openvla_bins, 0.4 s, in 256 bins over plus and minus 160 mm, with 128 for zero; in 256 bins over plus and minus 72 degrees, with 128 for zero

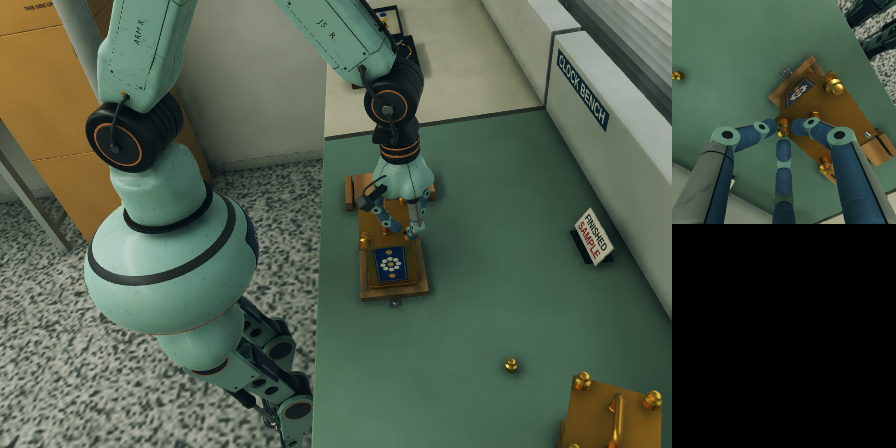R 122 2 863, 16 73 66, -28 -61 74, 19, tips 0 -18 147, 15 9 146, -15 8 146. Base. Camera 755, -17 -73 -66

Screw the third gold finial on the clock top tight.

129 131 130 116 74 79 35 128 128 128 128 128 128 128 128 128 128 128 128
